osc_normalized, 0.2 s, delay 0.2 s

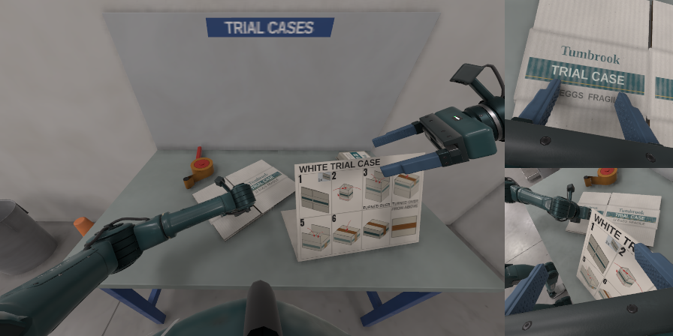R 418 -255 356, 26 73 -63, 93 -36 -2, 110. L 535 113 26, 48 33 -81, 61 -79 4, 70. Base. Camera 115 4 547, 79 3 -62, 4 -100 0

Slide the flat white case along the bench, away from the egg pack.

[0.000, 0.000, 0.000, 0.000, 0.000, 0.000, -1.00, -0.123, 0.144, 0.000, 0.001, 0.005, -0.004, -0.27, 0.000, 0.000, 0.000]
